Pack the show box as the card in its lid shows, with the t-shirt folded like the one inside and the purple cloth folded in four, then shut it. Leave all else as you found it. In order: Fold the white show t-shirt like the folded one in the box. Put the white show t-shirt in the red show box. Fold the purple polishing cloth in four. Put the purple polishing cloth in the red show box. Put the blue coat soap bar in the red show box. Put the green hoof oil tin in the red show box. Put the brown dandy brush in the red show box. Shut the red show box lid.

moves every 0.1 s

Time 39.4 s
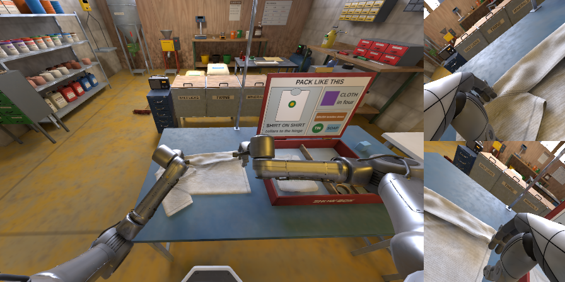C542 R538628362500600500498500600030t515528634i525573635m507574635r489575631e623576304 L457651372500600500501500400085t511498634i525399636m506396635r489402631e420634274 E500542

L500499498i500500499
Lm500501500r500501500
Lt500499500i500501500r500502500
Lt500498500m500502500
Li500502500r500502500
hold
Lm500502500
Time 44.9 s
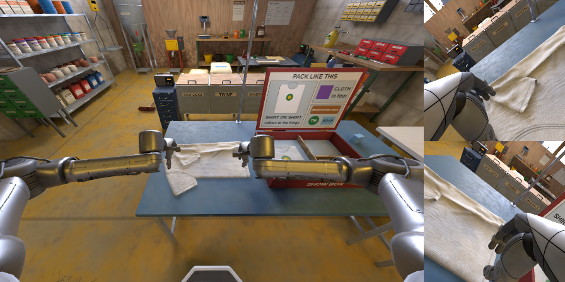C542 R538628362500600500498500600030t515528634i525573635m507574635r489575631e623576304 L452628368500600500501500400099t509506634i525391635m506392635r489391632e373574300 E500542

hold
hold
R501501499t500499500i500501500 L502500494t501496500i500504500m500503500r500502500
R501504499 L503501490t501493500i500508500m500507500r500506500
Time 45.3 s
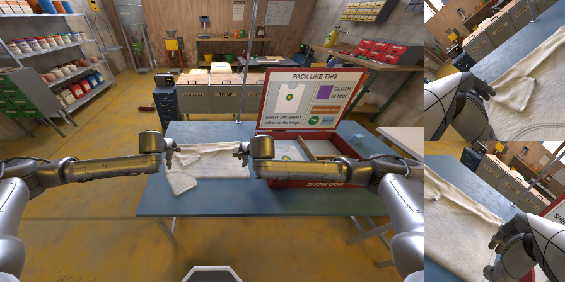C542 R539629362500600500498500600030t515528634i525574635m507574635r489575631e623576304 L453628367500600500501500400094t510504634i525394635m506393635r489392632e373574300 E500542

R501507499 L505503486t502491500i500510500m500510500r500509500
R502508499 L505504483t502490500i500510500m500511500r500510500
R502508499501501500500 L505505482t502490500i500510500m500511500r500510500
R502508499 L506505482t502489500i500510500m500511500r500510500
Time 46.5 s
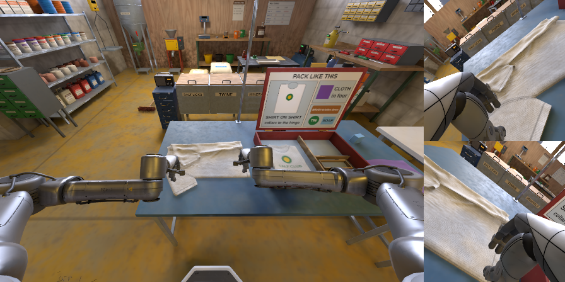C542 R541640362500600502499498600031t515527634i525574635m507574635r489575631e623583300 L458637348500600500501500400033t514474634i525426635m506425635r489425632e373583295 E500542

R502508499 L503509486t501488498i499507499m500504499
R502508499 L503510486500501500500t500499500i499500500m501500500
R502508499 L503511487i500498500m500499500
R502509499501500501500e500503498 L502512488501500500500t499505501
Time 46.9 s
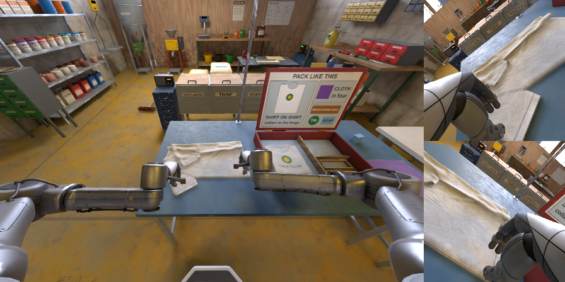C542 R542644362500600502500498600031t515527634i525574635m507574635r489575631e623585299 L459642343500600500500500400030t515472634i524426635m507426635r489425632e373587292 E500542

R502509499 L502513488
R502508499501500500500 L502513488501500500500
R501506499 L502511490
R501504499 L501508493
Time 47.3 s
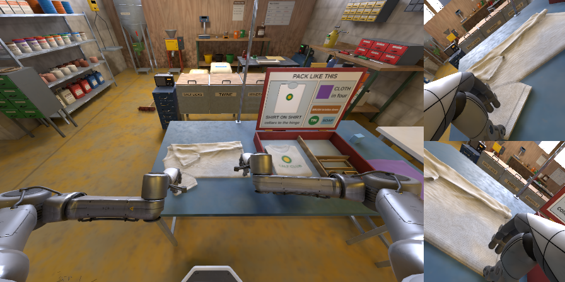C542 R542647362500600503500497600031t515527634i525574635m507574635r489575631e623586298 L460647339500600502500502400031t515473634i525425635m506425635r489425632e374592289 E500542

R501502499 L500504497
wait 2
L500499499
R500500499 L500500499
R500504501499500500500 L498504501e500498501
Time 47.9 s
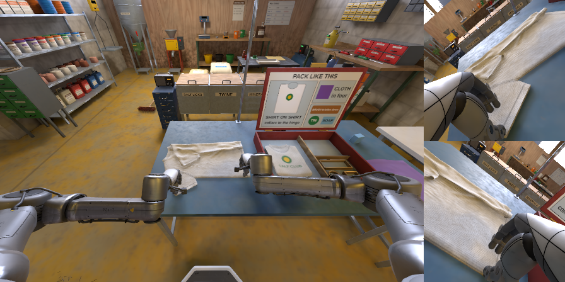C542 R542648362500600504500496600031t515527634i525574635m507574635r489575631e623587297 L460648338500600501500501400031t515473634i525425635m506425635r489425632e374593288 E500542

R500508503 L497509503e499499500
R500508502499500500500 L497509503
R500507500 L499508501
R500504499 L500504499
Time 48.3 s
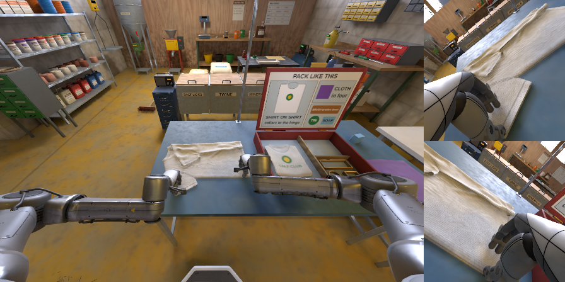C542 R542651363500600502500498600031t515527634i525574635m507574635r489575631e622588297 L459652339500600501500501400031t515473634i525425635m506425635r489425632e374593288 E500542

R500503499 L500502499
hold
hold
Li500501500
Rt500501500i500499500m500498500r500498500 Lt500499500m500501500r500503500
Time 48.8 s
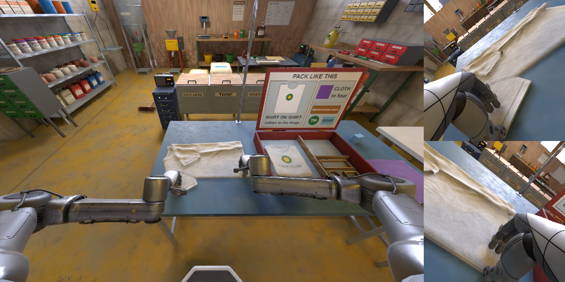C542 R542652363500600502500498600031t515527634i525574635m507574635r489575631e622589297 L459652340500600501500501400031t515473634i525426635m506425635r489425632e374593288 E500542

R500500500t501505500i500496500m500495500r500495500 L500500500t501495500i500504500m500504500r500506500
R500500501r500495500 L500500501t501496500i500504500
R500500502i500496500m500495500r500495500 L500500502t501496500i500504500m500504500r500506500
R500500502t501504500i500496500m500495500r500495500 L500500502t501497500i500504500m500504500r500506500
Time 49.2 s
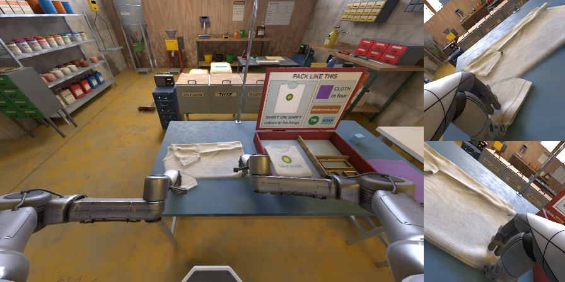C542 R542652364500600502500498600022t515531634i525570635m507569635r489569631e622589298 L459652340500600501500501400023t515469634i525430635m506430635r489431632e374593288 E500542

R500500502i500496500m500495500r500495500 L500500502t500497500i500504500m500504500r500506500
R500500502t501504500i500496500m500495500r500495500 L500500502t501497500i500504500m500504500r500506500
R500500502t501504500i500496500m500495500r500495500 L500500502t501496500i500504500m500504500r500506500
R500500502t501504500i500496500m500495500r500495500 L500500502i500504500m500504500r500506500
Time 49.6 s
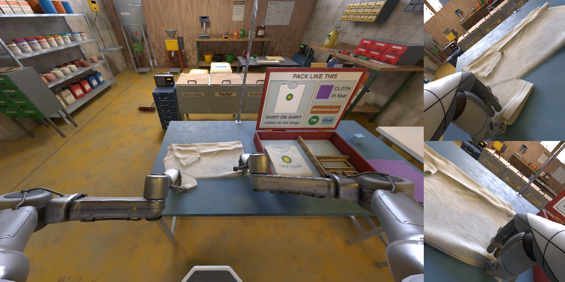C542 R542652365500600502500498600012t516536634i524565635m507563635r489563632e621589298 L459652341500600501500501400015t516466634i525434635m506435635r489439632e374593289 E500542

R500500502t501504500i500496500m500495500r500494500 L500500502t501496500i500504500m500504500r500506499
R500500502t501504500i500496500m500495500r500494500 L500500502t501496500i500505500m500504500r500506499
R500500501t501504500i500496500m500494500r500494500 L500500502t501496500i500505500m500504500r500506500
R500500501t501504500i500496500m500494500r500494500 L500500502t501496500i500505500m500504500
